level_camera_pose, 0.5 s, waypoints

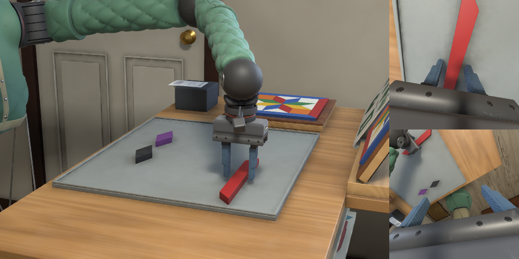R -166 60 1196, 0 100 0, -63 0 -77, 110. L 98 474 1227, 0 100 0, -94 0 34, 45. Camera 508, 0 29 96, 100 0 0
R459515549500600500437500423110 L525619557500600500406500534045

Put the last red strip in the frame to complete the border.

L525619557500600500406500534018
